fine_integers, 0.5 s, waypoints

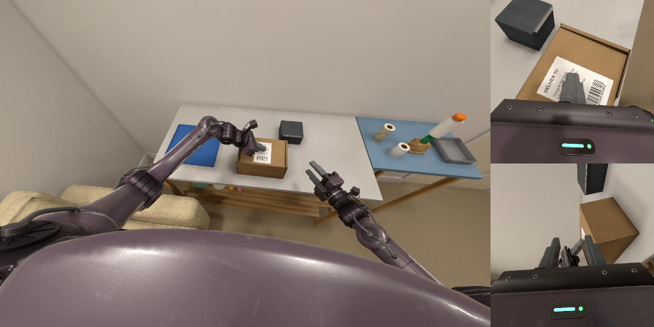R 474 -206 957, 85 50 -16, -19 0 -98, 40. L 584 -13 909, 26 -70 -66, -94 -34 -1, 0. Base. Camera 121 8 1516, 52 7 -85, 13 -99 0
47409,-20582,95737,-15062,9571,-6834,4032,58351,-1288,90917,20516,-14364,9290,0,0,0,0

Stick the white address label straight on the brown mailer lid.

47452,-21830,95780,-14993,9556,-6900,4032,58147,-1193,91524,20522,-14353,9145,123,-52,-51,5
